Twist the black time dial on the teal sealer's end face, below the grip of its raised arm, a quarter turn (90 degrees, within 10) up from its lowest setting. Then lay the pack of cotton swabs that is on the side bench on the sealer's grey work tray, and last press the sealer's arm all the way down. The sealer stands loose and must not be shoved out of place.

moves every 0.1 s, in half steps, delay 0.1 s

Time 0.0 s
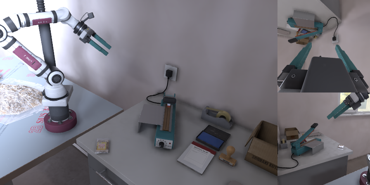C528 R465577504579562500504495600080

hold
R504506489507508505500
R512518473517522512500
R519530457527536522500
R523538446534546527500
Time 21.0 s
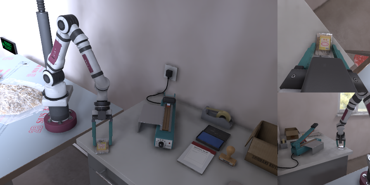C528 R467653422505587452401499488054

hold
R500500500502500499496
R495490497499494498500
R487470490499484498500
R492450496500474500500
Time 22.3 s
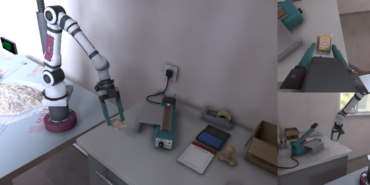C528 R482632434529587461421499439054

R569480555502460499500
R569484555502460499500
R569488555502462499500
R569492555500462500500
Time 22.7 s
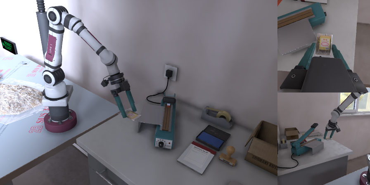C528 R497628445539587471440500420054

R570494556500460500500
R570500556502460499500
R571506554502462499500
R563512547502466499500
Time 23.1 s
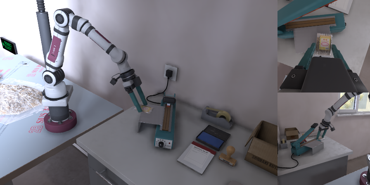C528 R513627457546587484467499406054

R554516539502470499500
R538514526502478499500
hold
R504504505
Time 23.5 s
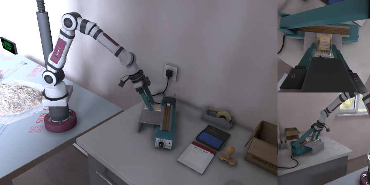C528 R521629463548587491482500402054

hold
hold
R506520498
R510536497
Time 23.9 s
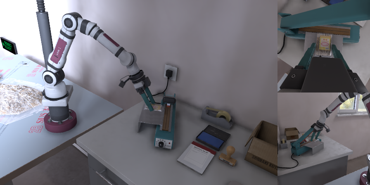C528 R521631463548587492482500402054

R510536497
R504526499
R502516499
R500510500500500500516
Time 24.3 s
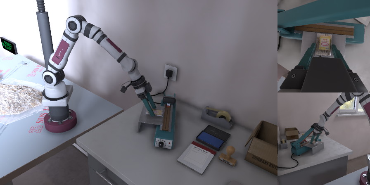C528 R523637462548587491482500402054

hold
hold
hold
hold
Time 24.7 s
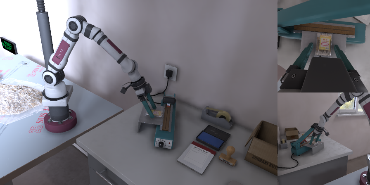C528 R523637463548587491482500402070

hold
R493468498499502498500
R488434497496502498500
R488408492495502497500
R495398484495502497460
R504392473495502497460
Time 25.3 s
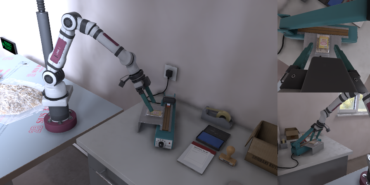C528 R521623461550586489481498402070

R514394463493502498460
R525400454493504498460
R536410446495504497460
R547426434493504495471
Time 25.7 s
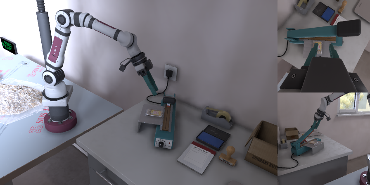C528 R524602454551585484479494402022

R554446426493504495500
R548482431493502495500
R538518444495502497500
R520540458
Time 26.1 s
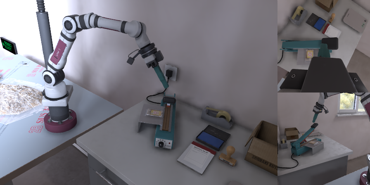C528 R533593440552583480477492403000

R508548468
R499556473
R498566471
R496576470
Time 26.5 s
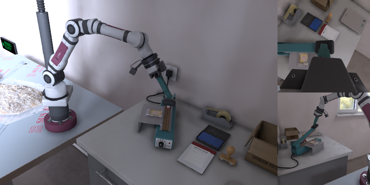C528 R534603433553582479476491403000

R497580474
R498576478
R498572484
R498564488
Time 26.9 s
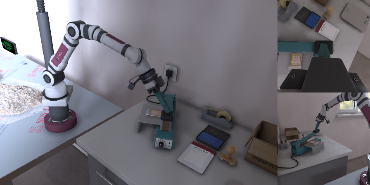C528 R534617429554582479476491403000

R498554491
R498546494
R499538496
R499528498
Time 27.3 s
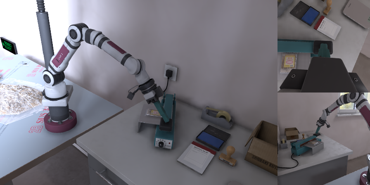C528 R533624427554582479476491403000

R499520498
hold
hold
R498494501
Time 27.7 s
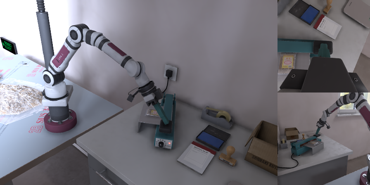C528 R533626427554582479476491403000

R501470504
R502446512
R502430516
R504422525
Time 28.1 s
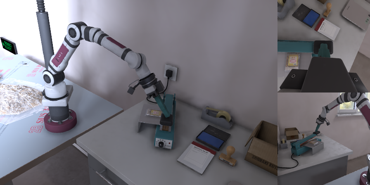C528 R534616429553582479476491403000

R507420531
R507424535
R506426539500500500540
R488424533500500500540
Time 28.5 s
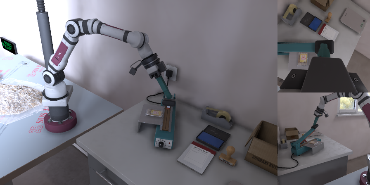C528 R534597437552583479476490403000

R469420522500500497540
R461424516500498497540
R467440513500498500540
R481464508501500502538
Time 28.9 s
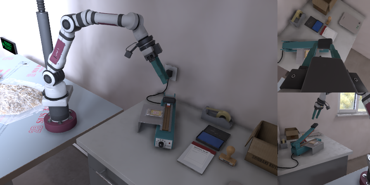C528 R528582441553582479477490403056

hold
R500498500500500500500
hold
hold
